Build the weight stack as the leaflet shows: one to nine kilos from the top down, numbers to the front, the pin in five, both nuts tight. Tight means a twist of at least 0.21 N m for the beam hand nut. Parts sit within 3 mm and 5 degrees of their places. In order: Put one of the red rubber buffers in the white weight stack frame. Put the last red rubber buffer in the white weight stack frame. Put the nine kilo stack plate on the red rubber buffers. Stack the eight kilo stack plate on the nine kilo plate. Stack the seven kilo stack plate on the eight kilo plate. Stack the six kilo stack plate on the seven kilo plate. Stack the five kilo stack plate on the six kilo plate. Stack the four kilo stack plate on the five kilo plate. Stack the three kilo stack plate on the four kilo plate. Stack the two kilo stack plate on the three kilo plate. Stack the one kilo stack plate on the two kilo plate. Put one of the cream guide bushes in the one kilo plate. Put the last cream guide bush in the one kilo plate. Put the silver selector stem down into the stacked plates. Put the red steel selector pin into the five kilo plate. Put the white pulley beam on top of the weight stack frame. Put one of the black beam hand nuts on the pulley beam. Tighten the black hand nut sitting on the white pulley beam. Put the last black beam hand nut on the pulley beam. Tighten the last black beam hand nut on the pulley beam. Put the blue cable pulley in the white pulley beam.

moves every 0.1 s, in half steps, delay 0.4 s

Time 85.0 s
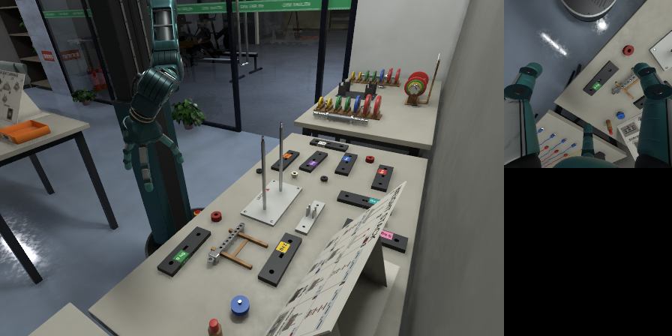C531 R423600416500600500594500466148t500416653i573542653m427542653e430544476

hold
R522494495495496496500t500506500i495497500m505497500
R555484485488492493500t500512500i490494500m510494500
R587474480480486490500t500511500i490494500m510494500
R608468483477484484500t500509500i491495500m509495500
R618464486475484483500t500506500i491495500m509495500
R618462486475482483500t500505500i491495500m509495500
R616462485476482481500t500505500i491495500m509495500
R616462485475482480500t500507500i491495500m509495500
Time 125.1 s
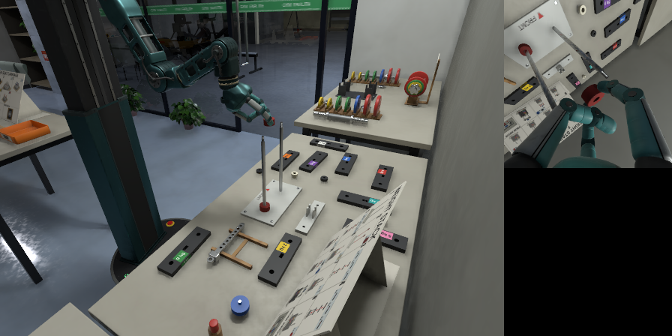C531 R505583461570572502571430507039t500530606i522513654m477513655e420554491

R496508502502500501500
hold
hold
R501514498
R501528498499500502500
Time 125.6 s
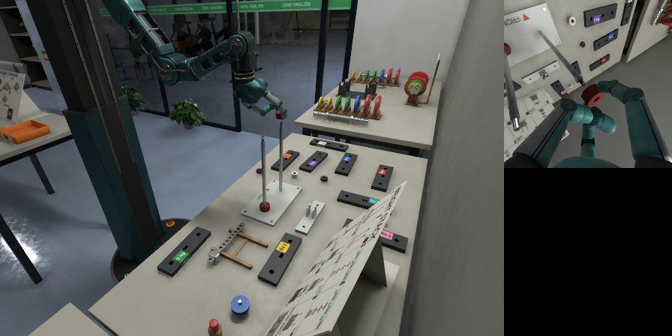C531 R513583467566574513572433517039t500530606i522513654m477513655e430548489

R500532500
R500530500
R499528502
R499526502
R500516500
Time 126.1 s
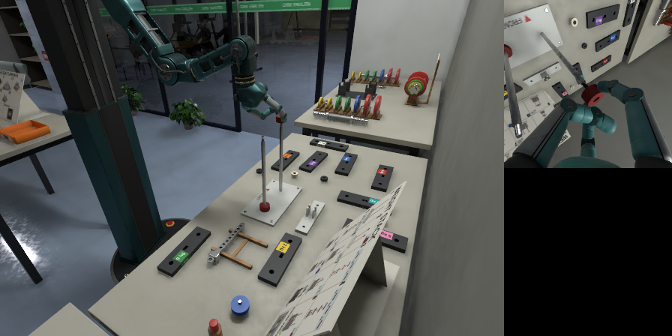C531 R513587467566574513572433517038t500530606i522513654m477513655e430548489

hold
hold
hold
hold
R500506500e500506500
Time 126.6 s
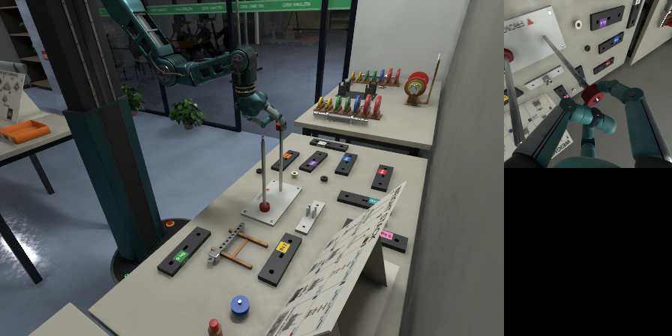C531 R513593467566574513572433517039t500530606i522513654m477513655e429549489

R500520500e500520500
R500534500e500534500
R500544500e500542500
R500554500e497544500
R498550499e498542499
R498542499e500540500
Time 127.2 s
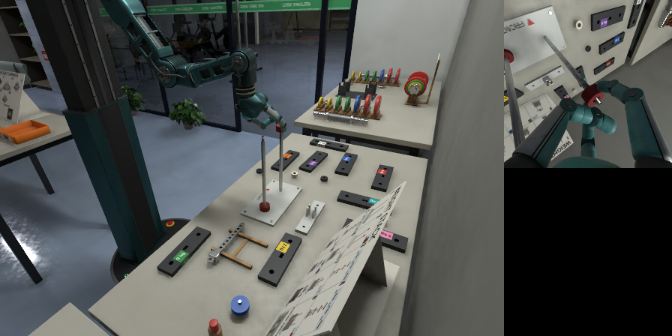C531 R513595467566574513572433517039t500530606i522513654m477513655e429551490

R500538500e500540500
R500538500e500540500
R500538500e500540500
R500540500e500540500
R500538500e500540500
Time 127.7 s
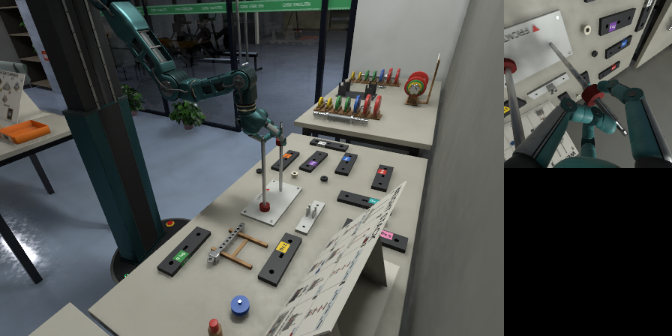C531 R513608467566574513572433517039t500530606i523513654m477513655e429562490

R500538500e500540500
R500538500e500540500
R500530500e501540498
R500518500e501530498
hold
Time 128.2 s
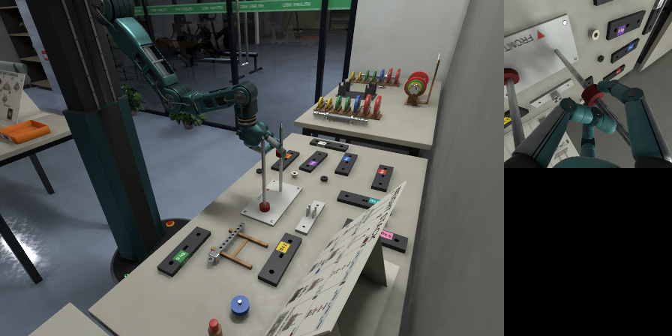C531 R513619467566574513572433517039t500530606i523513654m477513655e429573490

hold
hold
hold
hold
R500536500
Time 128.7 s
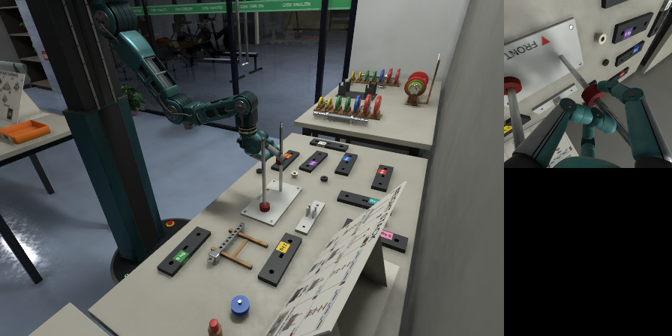C531 R513625467566574513572433517039t500530606i523513654m477513655e429581489

R500572500
R497594500
R498596499
R500584500
R500568500
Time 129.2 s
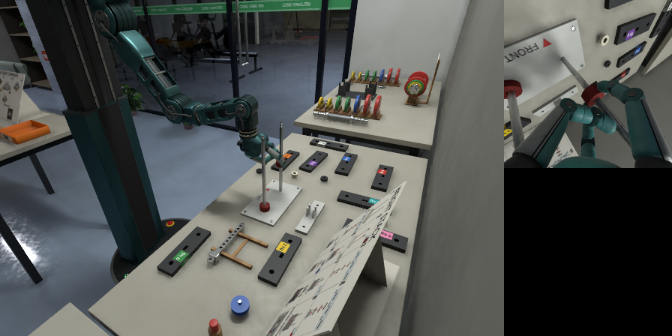C531 R513631467566574513572433517039t500530606i523513654m477513655e429581490

R500550500
R498534499
R497518500
R500504500
R500500500
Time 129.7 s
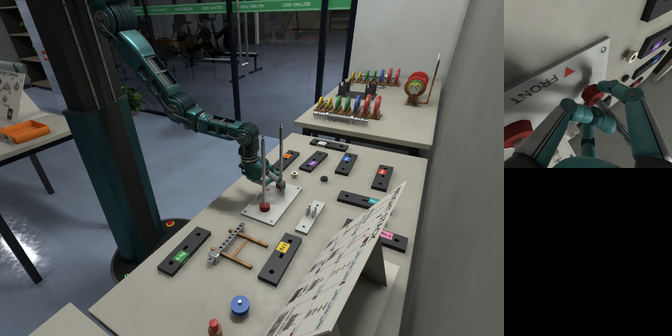C531 R513653467566574513572433517038t500530606i523513654m477513655e430580489

hold
Ri507504500m493504500
Ri511506500m488507500
Ri510506499
Ri511506499m490506499
Ri504502499m498501498
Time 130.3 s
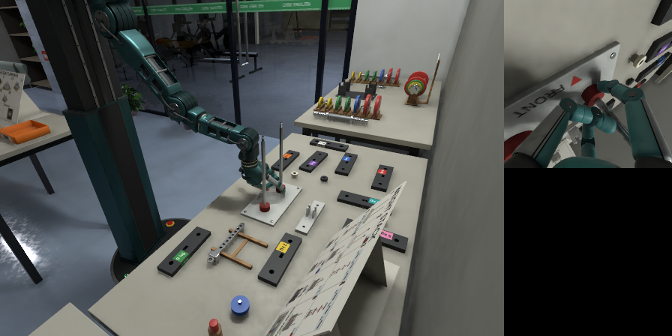C531 R513656467566574513572433517038t500530606i523513654m477513655e432579488

Ri501501499
hold
Ri499499499m501499499
hold
hold
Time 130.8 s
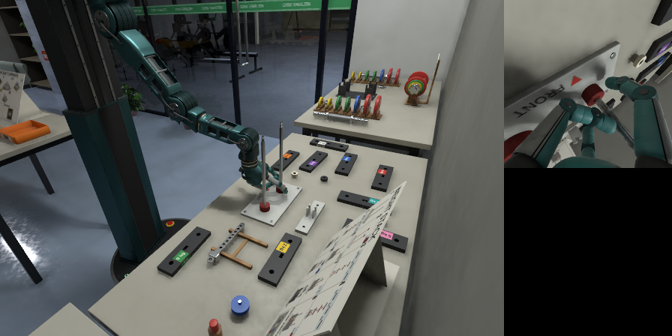C531 R513656467566574513572433517058t500530606i535520654m464521654e432579488

R478482496t500471534i491495500m509495500
R452462490t500443545i496498500m504498500
R427448486t500441537i502501500m498501500
R413442485t500450515i510506500m489506499
R398442494494500498500t500468504i514508500m485508500
R389446505487500497500t500475501i516509500m484509500
R383450510483502499500t500484500i513508500m487507500
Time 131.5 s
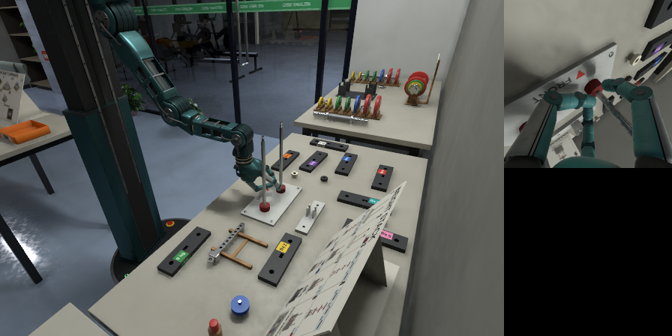C531 R506651465565575513573433517033t500492645i529517652m471517653e425583490

R379456504483506502500
R378464493482510506500
R379476479483514512500
R384496460487520520500
R392516443492524527500
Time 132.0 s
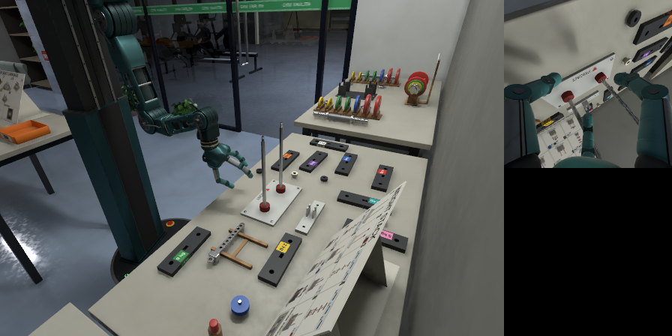C531 R477636465566575504572435523095t500444653i548528653m452528653e400595500

R401532432497524530500
R407542424501524531500
R409546421505526532500
R408546423508526532500
R406544426511526529500
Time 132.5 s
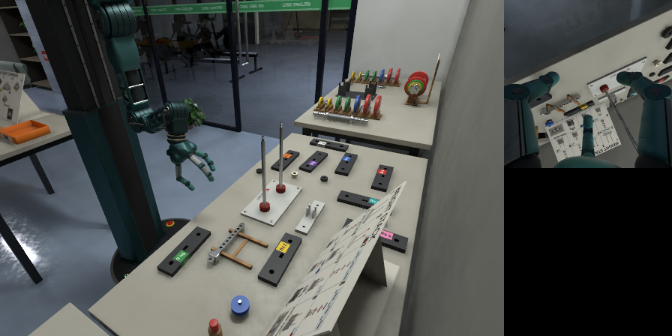C531 R446634454552584485585450517099t500442652i550529653m450529653e385597509

R400540429512526527500
R394532434513528523500
R390524439514528518500
R384516444514530514500
R380510449513532510500
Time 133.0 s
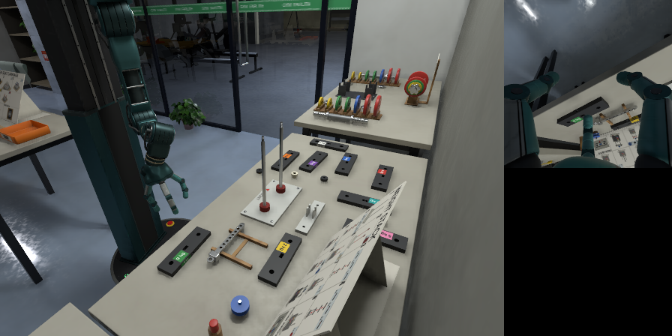C531 R420647434524596484596474493099t500442652i550529653m450529653e390596500

R378502455509532505500
R375496458506530502500
R373490464504530501500
R374486470503530502500
R373484477502528504500
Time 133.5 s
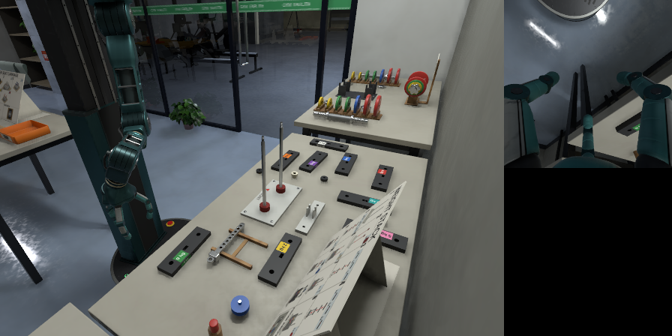C531 R389652419509599492593488464099t500442652i550529653m450529653e390593484

R373480484502526504500
R374478495503524505500
R377478508504522508500
R385480524507520508500
R397484534508520506500
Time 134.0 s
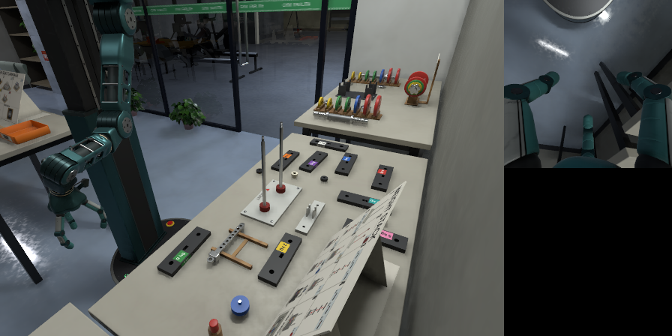C531 R355649411507600494580491440099t500442652i550529653m450529653e378587470

R422488535506516505500
R448492530505510504500
R474496517503506502500
R491498505
hold
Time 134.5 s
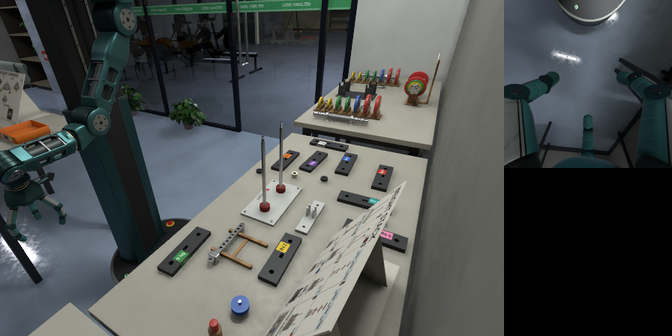C531 R324643416502600498566498425099t500442652i550529653m450529653e363580463

hold
hold
B506500504
B515500510
R506500499 B526500517
B537501523
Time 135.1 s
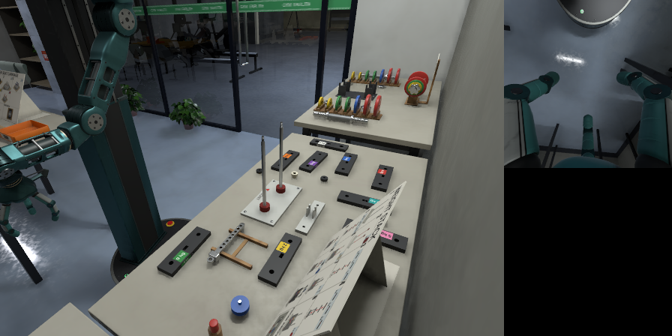C531 R318643419500600500564500423099t500442652i550529653m450529653e360579464

B546501530
B553502533
R503498500 B559502537
B564502539
B566503541
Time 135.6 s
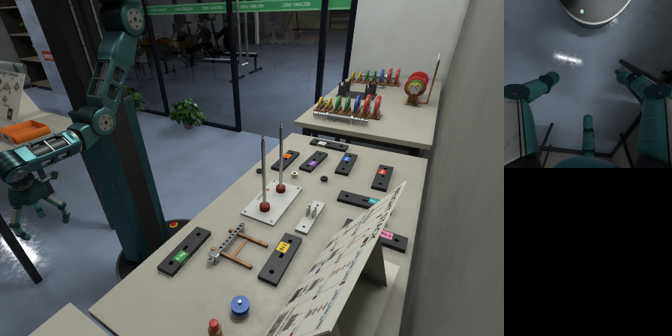C531 R333643414501600500567499426099t500442652i550529653m450529653e372579461

B566503543
B565503540
B562502538
B557502535
B550502531
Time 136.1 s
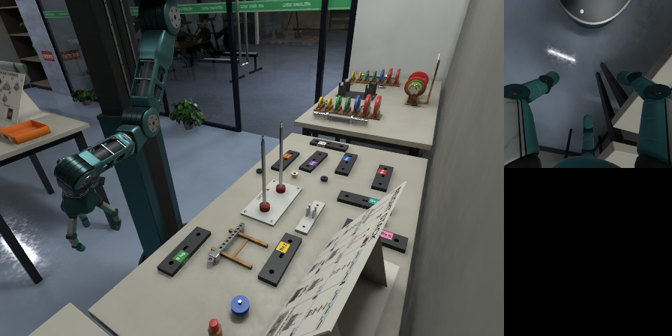C531 R380643402501600500577500436099t500442652i550529653m450529653e412579454

B542501526
B532501519
B522501514
R494500501 B511501507
hold
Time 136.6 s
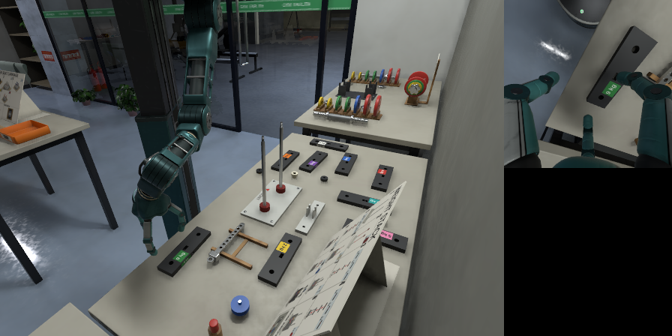C531 R428643397500600500585500448099t500442652i550529653m450529653e452579453

hold
hold
R500500500
hold
hold
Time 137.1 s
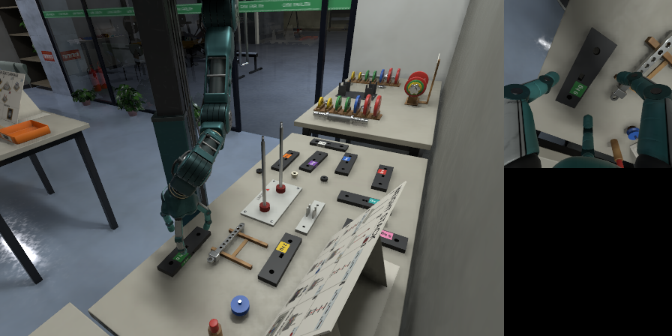C531 R443643397500600500588500452099t500442652i550529653m450529653e465579454

hold
hold
R497526500t500504500i497498500m503498500
R499552502t500506500i496498500m504498500
R499558502i496498500m504498500
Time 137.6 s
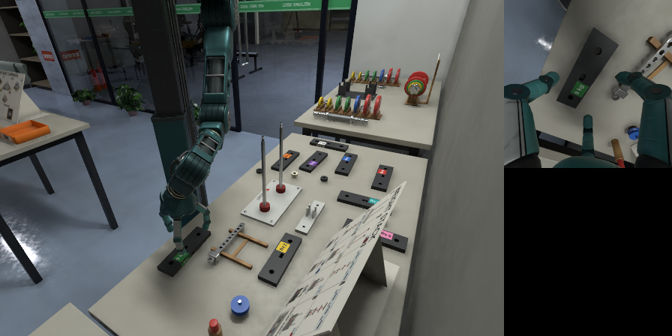C531 R443643397500600500588500452099t500442652i550529653m450529653e464579454

R499550502t500504500i496498500m504498500
R499540502i496498500m504498500
R500528500t500511499i486492498m514492498
R500516500t500501500i498499500m502499500
Rm498501500
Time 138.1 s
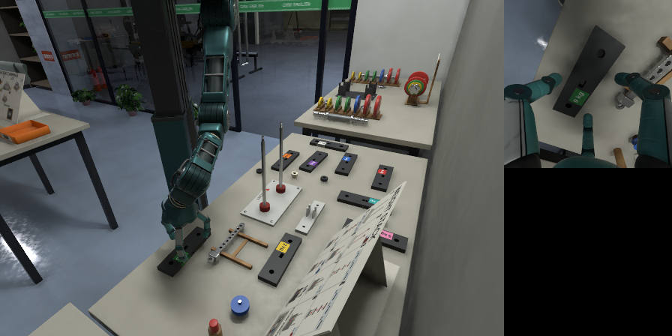C531 R442651397500600501588500452091t500447652i547527653m453527653e464578452

Ri505503501
Rm495503500
Rt500503500i498499500m502499500
Rt500505500i496498500m504498500
Rt500505500
